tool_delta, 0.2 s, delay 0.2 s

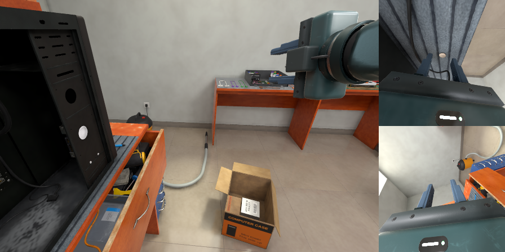R 174 61 363, -19 25 95, 4 97 -25, 41. L -589 379 341, 13 92 38, -94 -1 33, 45. Base. Head 0 29. Camera 1360, 0 48 88, 100 0 0

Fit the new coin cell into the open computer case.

R500500500 L496501504499500500500
